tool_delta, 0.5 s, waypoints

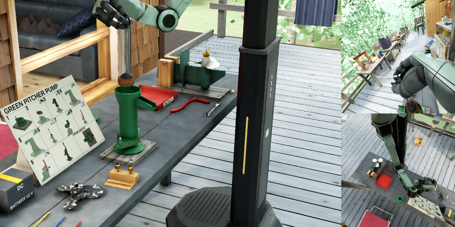R -160 456 1961, 74 57 -35, -43 0 -90, 21, tips 20 36 148, 31 75 149, 6 75 149, -14 52 67. Base. Camera 1761, 0 38 92, 100 -1 0

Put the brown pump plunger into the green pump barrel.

R484500510501503500485t503532488i498487496m500482491r500500500 B500500500
